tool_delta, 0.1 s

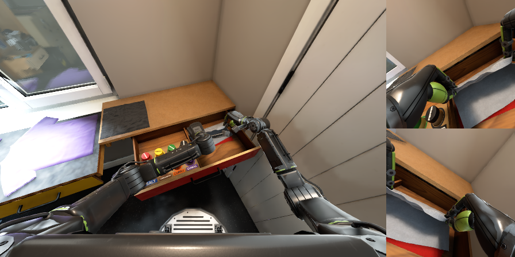R 191 567 503, -24 94 25, -33 -32 89, 0, tips 13 40 124, 23 47 125, 9 51 126, -10 43 56, -22 42 51. L 28 565 434, 2 94 34, 34 32 -89, 0, tips 15 -39 125, 24 -48 125, 5 -47 126, -10 -43 56, -22 -42 51. Base. Head 0 50. Camera 653, 0 77 64, 100 0 0

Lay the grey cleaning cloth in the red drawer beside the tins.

R500498501501500500500t504522491i498490495m497489494r500500500l500500500 L501502502500500500501t502478491i496511495m499510494r500500500l500500500 B500500500 E501500
